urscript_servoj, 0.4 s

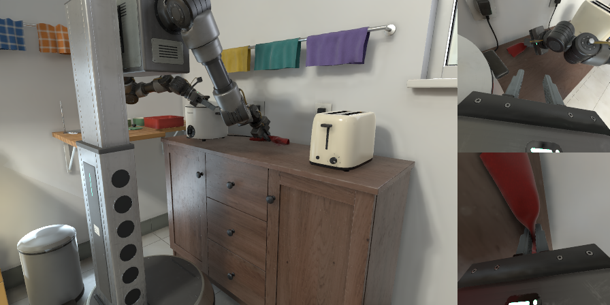R joints 30 1 -41 64 20 -50 -64, 699 -108 824, 73 -5 -68, 68 -2 73, 9. L joints 30 41 -50 127 -37 -39 67, 480 91 989, 55 -64 -54, -76 -65 0, 40. Torso joints 833. Base. Camera -480 -952 1080, 70 68 -23, 70 -72 -1
servoj([0.5251, 0.0157, -0.7161, 1.1126, 0.3488, -0.8813, -1.1242]) # right
rq_move(234) # right
servoj([0.5222, 0.7189, -0.8715, 2.2110, -0.6436, -0.6882, 1.1752]) # left
rq_move(162) # left
set_torso([0.833])
set_base([0.000, 0.000, 0.0000])

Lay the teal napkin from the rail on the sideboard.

servoj([0.5301, 0.0205, -0.7140, 1.1379, 0.3485, -0.9070, -1.1302]) # right
rq_move(163) # right
